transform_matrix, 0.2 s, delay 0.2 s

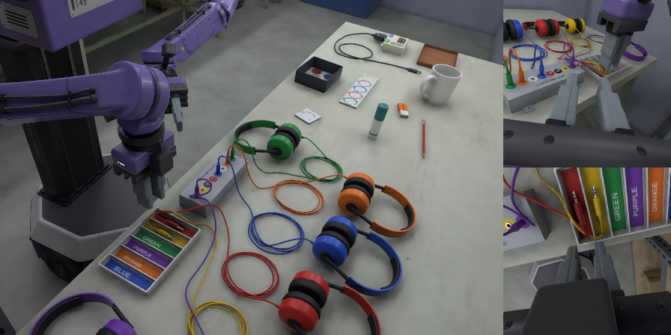R 518 -363 809, 3 1 -100, -13 -99 -1, 20. L 456 -204 844, 64 -76 -14, -77 -64 -1, 24. Camera 842 -761 1327, -26 71 -66, 91 41 9
right matrix: 0.991 -0.132 0.029 0.518 -0.132 -0.991 0.007 -0.363 0.028 -0.011 -1.000 0.809; gripper: 0.020
left matrix: 0.088 -0.766 0.637 0.456 -0.113 -0.643 -0.757 -0.204 0.990 -0.005 -0.143 0.844; gripper: 0.024

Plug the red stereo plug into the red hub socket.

right matrix: 0.969 -0.236 -0.077 0.516 -0.235 -0.972 0.018 -0.366 -0.079 0.000 -0.997 0.781
left matrix: 0.087 -0.766 0.637 0.456 -0.113 -0.643 -0.757 -0.205 0.990 -0.006 -0.143 0.844
